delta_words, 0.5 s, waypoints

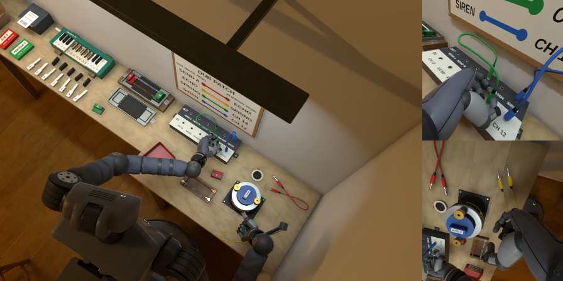R 155 1475 260, -44 41 80, 24 91 -34, 12, tips 17 27 106, 17 66 108, 7 43 74, -10 40 66, -21 40 59. L 69 1589 611, 75 60 29, 35 1 -94, 0, tips 19 -35 105, 19 -57 107, 7 -45 63, -10 -43 56, -22 -42 51. Base. Camera 1647, 2 93 37, 100 -2 0

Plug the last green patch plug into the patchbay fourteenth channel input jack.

R right 2 away 2 tipaway 0 open 1t499500500i501500500m500500500r500500500l500500500 L left 5 up 2 near 1 tipnear 1 open 12t498510501i498489500m500501505r500502504l500502504 B500500500
